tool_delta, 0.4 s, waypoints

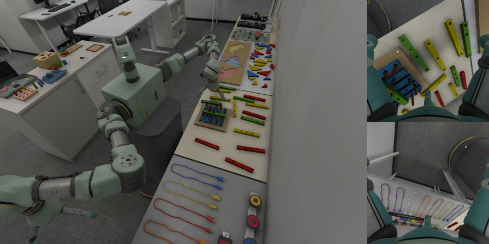R -445 641 141, 0 100 0, 50 0 87, 142, tips 0 -108 127, 96 55 129, -96 55 129. L 157 745 910, 11 93 34, 28 -36 89, 142, tips 0 101 134, 87 -50 134, -87 -51 134. Base. Camera 838, -4 75 66, 100 5 0

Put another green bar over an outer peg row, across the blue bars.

R500500500t500499499i500500500m500500500 L499507514500500500500t500499500i501499500m500500500 B500500500
